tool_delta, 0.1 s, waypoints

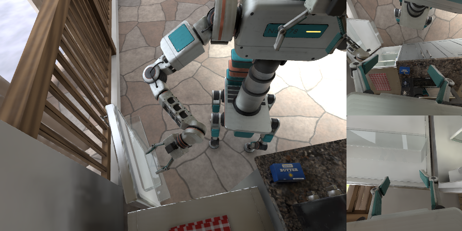R -153 840 258, -75 61 -27, 49 24 -84, 94. L 382 415 476, -5 99 -14, 99 3 -15, 144. Camera 1663, -6 85 52, 100 7 0

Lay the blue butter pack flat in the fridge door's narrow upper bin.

R498537441478508493540 L501499500500500500501
